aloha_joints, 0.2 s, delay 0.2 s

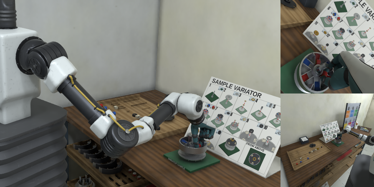R joints 10 47 94 44 -66 5, 489 -489 78, 0 -2 -100, 100 -3 0, 3, tips 16 35 124, 16 60 125, 7 45 63, -10 43 56, -22 42 51. Torso joints 398. Base. Camera -790 -1165 761, 75 57 -32, 62 -79 4
[0.183, 0.827, 1.642, 0.761, -1.146, 0.083, 0.03, 0.016, 0.035, 0.124, 0.016, 0.060, 0.125, 0.007, 0.045, 0.063, -0.010, 0.043, 0.056, -0.022, 0.042, 0.051, 0.398, 0.000, 0.000, 0.000]

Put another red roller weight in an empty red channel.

[0.183, 0.827, 1.642, 0.760, -1.147, 0.084, 0.08, 0.016, 0.032, 0.124, 0.016, 0.063, 0.125, 0.006, 0.045, 0.063, -0.010, 0.043, 0.055, -0.022, 0.042, 0.050, 0.398, 0.000, 0.000, 0.000]
